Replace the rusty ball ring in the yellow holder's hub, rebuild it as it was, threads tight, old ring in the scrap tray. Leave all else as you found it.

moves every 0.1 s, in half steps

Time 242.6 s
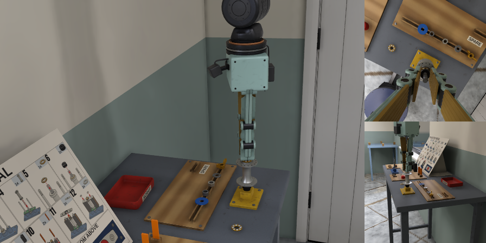C522 R531620491500600500493500600020e601447455

R502500500500418500500
R502500500500420500500
R502500500500418498500
R502500500500418498500
R502500500500418500500
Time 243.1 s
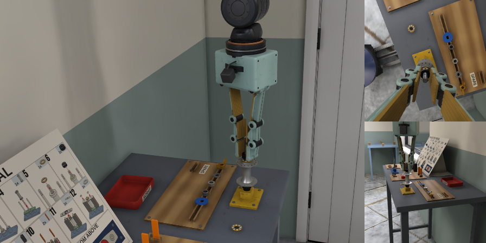C522 R531619491500600500432500573020e601447455

R502500500500418500500
R500500500500418500500
R500500500502418500500
R500500500500418500500
R500500500500418500500
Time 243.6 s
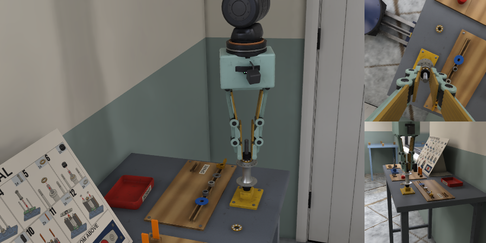C522 R531619491500600500400500499020e601447455

R500500502500418500500
R500500500502418500500
R500500500500420500500
R500500500500418500500
R500500500500434500500
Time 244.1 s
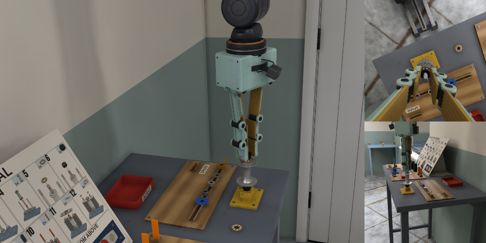C522 R531619491500600500428500431020e601447455

R500500500500466500500
R500500500500490500500
hold
hold
R500500500500502500513
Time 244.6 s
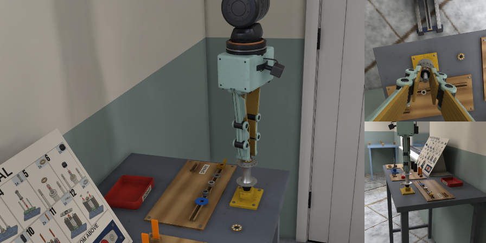C522 R531619491500600500439500420020e601447455

hold
R500500500500500500500
hold
R500500500500516500500
R500500500500546500500
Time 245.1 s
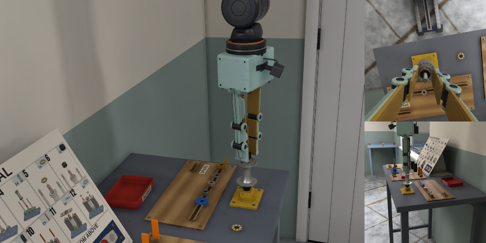C522 R531619491500600500436500423034e601447455

R500500500500572500500
R500500500500582500500
R500500500500582500500
R500500500500582500500
R500500500500582500500
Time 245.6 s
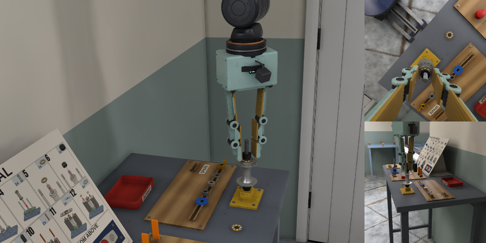C522 R531619491500600500401500484034e601447455

R500500500500582500500
R500500500500582500500
R500500500500582500500
R500500500500582500500
R500500500500580500500
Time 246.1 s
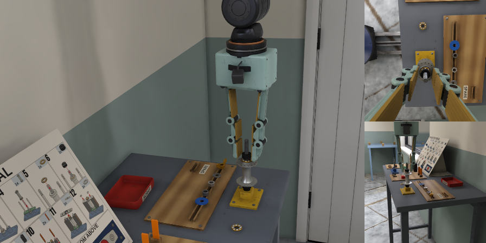C522 R531619491500600500417500556034e601447455

R500500500500580500500
R500500500500582500500
R500500500500582500500
R500500500500582500500
R500500500500582500500
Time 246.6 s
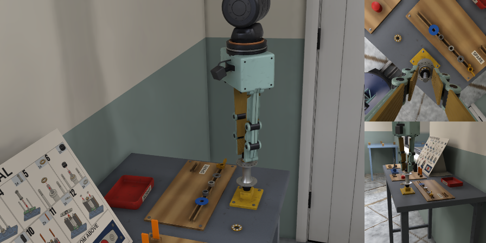C522 R531619491500600500478500598034e601446455

R500500500500582500500
R500500500500582500500
R500500500500580500500
R500500500500580500500
R500500500500582500500
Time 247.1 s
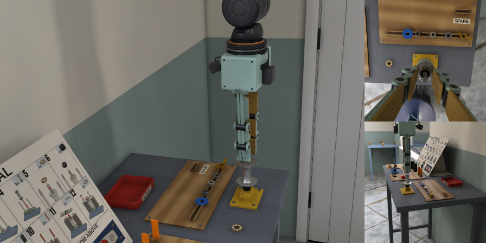C522 R531619491500600500544500590034e601446455

R500500500500582500500
R500500500500582500500
R500500500500582500500
R500500500500582500500
R500500500500582500500
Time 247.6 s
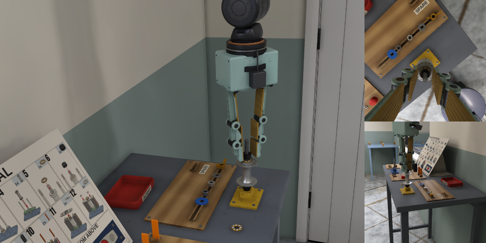C522 R531619491500600500596500528034e601446455

R500500500500582500500
R500500500500582500500
R500500500500582500500
R500500500500582500500
R500500500500570500500
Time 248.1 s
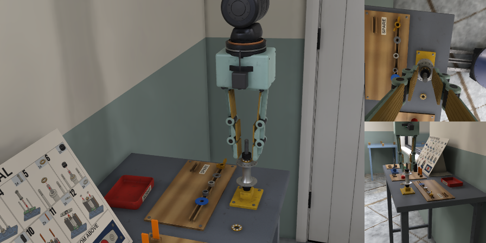C522 R531619491500600500589500454034e601447455

R500500500500540502500
R500500500500514502500
R500500500
R500500500500498500478
R500500500
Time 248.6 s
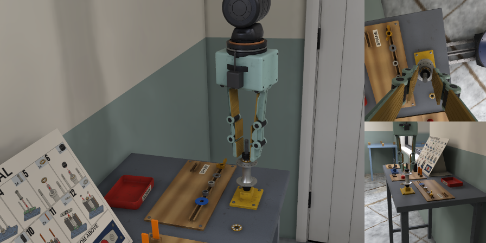C522 R531619491500600500579500439034e601446455

hold
hold
hold
hold
R500500500500490500500
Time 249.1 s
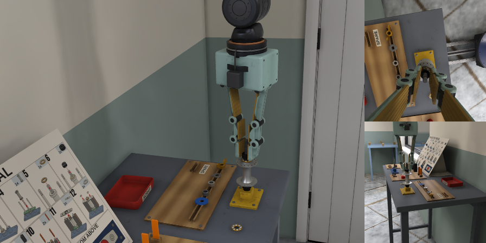C522 R531619491500600500579500439020e601446455

R500500500500460500500
R500500500500432500500
R500500500500420498500
R500500500500418498500
R500500500500418500500
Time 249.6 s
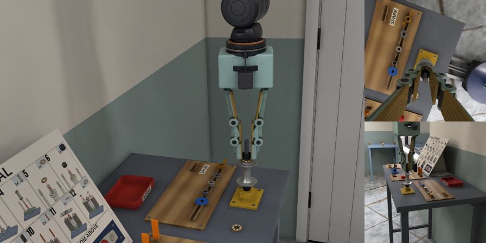C522 R531619491500600500600500492020e601447455

R500500500500418500500
R500500500500418500500
R500500500500418500500
R500500500500418500500
R500500500500418500500
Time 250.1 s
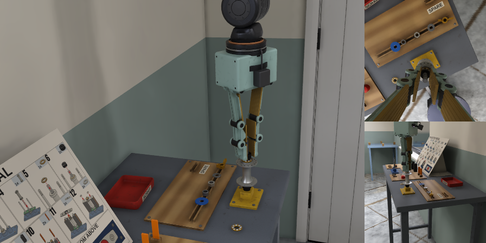C522 R531619491500600500583500556020e601447455

R502500500500418500500
R502500500500418500500
R502500500500418500500
R502500500500418500500
R502500500502418500500
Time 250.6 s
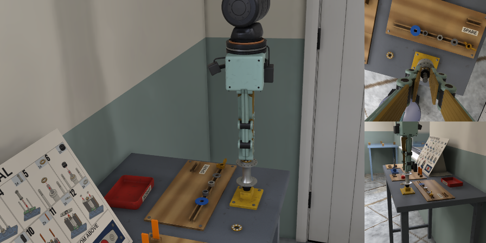C522 R531619491500600500514500599020e601446455

R502500500500418500500
R502500500500418498500
R502500500500418498500
R502500500502418500500
R502500500500418500500
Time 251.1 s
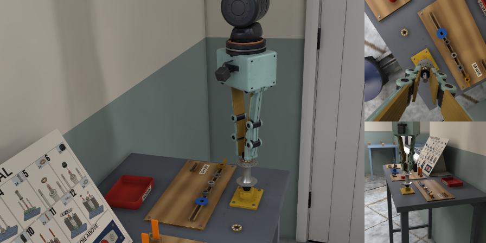C522 R531619491500600500442500582020e601446455

R502500500500418500500
R502500500500418500500
R502500500502418500500
R500498500502418500500
R500498500500418500500
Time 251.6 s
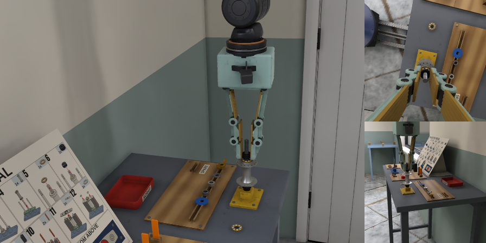C522 R531619491500600500402500520020e601446455

R500498502500418500500
R500498502500418500500
R500496500502418500500
R500498500500418500500
R500498500500438500500
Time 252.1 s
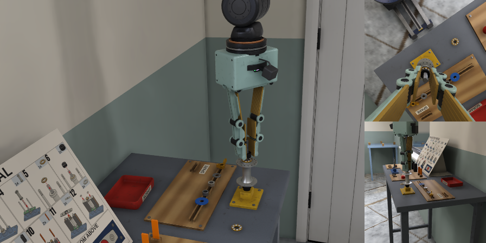C522 R531619491500600500415500447020e601446455

R500500500500470500500
R500500500500492500500
hold
hold
R500482500
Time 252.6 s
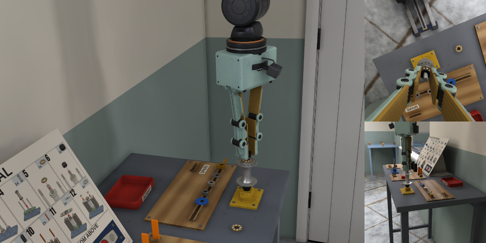C522 R531619491500600500423500436020e601446455

R500460500
R500440500500498500500
R496434498500494500500
R478444487500492500500
R453460474500492500500
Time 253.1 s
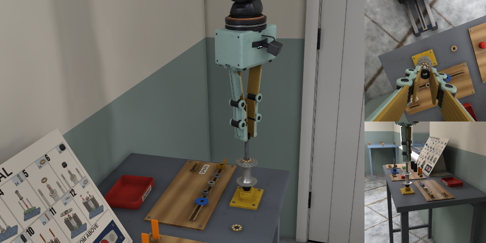C522 R531606491499600500425500434020e607440451

R431490461500492498500
R416514453500490498500
R414538451500490500500
R422552455500490502500
R431568463500490504500
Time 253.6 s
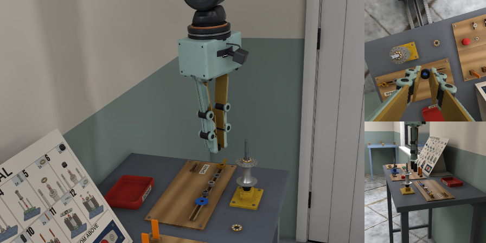C522 R510609479502600500432502427020e593449446

R441578468498492506500
R451588472498492506500
R463594479500490504500
R475598485500492504500
R486594491500494504500
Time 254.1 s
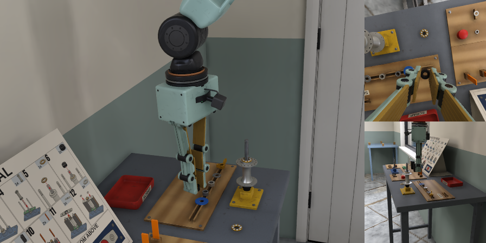C522 R499629473502600500437501422020e577465445

R494576496
R498558498
R500536500
R500520500500500502513
hold
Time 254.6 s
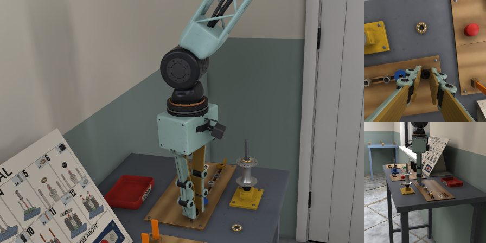C522 R497645472500600500439500421020e571472447

hold
hold
hold
hold
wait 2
R500486500
